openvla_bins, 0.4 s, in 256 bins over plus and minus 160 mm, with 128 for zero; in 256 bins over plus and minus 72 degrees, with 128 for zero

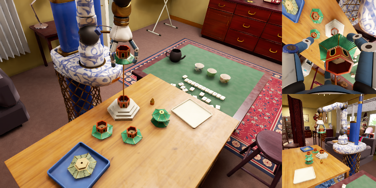R -90 -151 819, -9 81 58, 43 -50 75, 101, tips 0 -53 148, 57 25 146, -56 24 146. Base. Camera 757, 5 -76 -64

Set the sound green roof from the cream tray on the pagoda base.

128 135 134 128 127 128 155 128 128 128 128 128 128 128 128 128 128 128 128
